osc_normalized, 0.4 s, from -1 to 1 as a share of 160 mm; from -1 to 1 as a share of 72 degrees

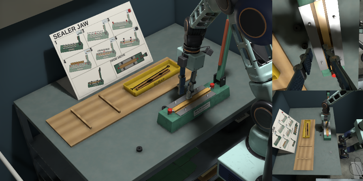R 461 -38 89, 0 17 -98, -100 -1 0, 31. Base. Camera -523 875 1151, 65 -45 -61, -61 -79 -8

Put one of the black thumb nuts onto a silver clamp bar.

[0.000, 0.000, 0.069, -0.007, 0.002, 0.021, 0.48, 0.000, 0.000, 0.000]
